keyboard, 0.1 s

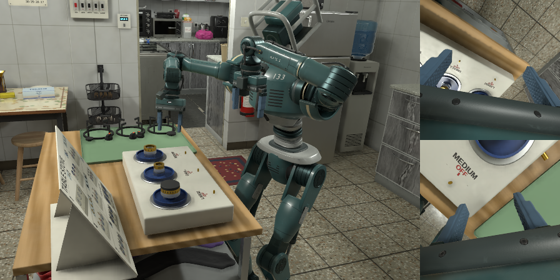R -143 482 1404, -3 98 -20, -98 0 18, 70. L 140 336 1201, 0 100 0, 62 0 -78, 110. Base. Camera 632, 1 35 94, 100 -4 0

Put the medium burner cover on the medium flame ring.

R> r3 w6 q1
